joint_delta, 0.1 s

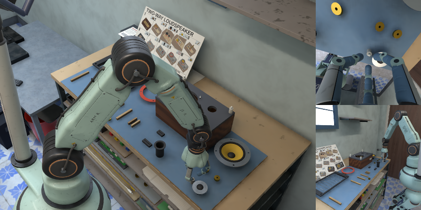R joints 31 26 120 8 28 63, 348 -217 73, 0 0 -100, -18 -98 0, 28, tips 0 -22 146, 19 11 146, -19 11 146. Torso joints 288. Base. Camera -233 -644 1115, 49 52 -70, 73 -68 0

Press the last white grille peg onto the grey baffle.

R498508500495490504499t500500500i500500500m500500500 B500500500
